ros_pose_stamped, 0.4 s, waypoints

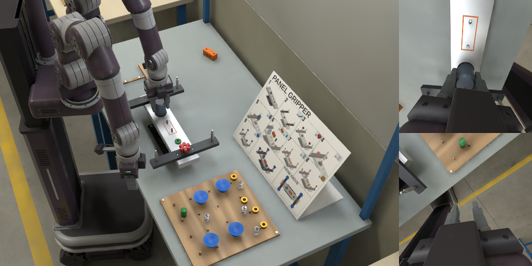R 211 -449 165, 1 0 -100, -10 -100 0, 33. L 308 -68 101, 0 0 -100, -97 -25 0, 40. Base. Camera 321 -1416 1448, 7 66 -74, 100 -10 0
right_pose: {position: {x: 0.2112, y: -0.4494, z: 0.1651}, orientation: {x: -0.999, y: 0.049, z: -0.003, w: 0.000}}
right_gripper: {position: 0.0329}
left_pose: {position: {x: 0.3080, y: -0.0678, z: 0.1009}, orientation: {x: -0.789, y: 0.614, z: 0.000, w: 0.002}}
left_gripper: {position: 0.0404}
base: {forward: 0.0000, left: 0.0000, turn_left: 0.000}

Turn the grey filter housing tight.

right_pose: {position: {x: 0.2115, y: -0.4490, z: 0.1652}, orientation: {x: -0.999, y: 0.051, z: -0.003, w: -0.001}}
left_pose: {position: {x: 0.3083, y: -0.0677, z: 0.1010}, orientation: {x: -0.482, y: 0.876, z: 0.003, w: -0.001}}
left_gripper: {position: 0.0306}
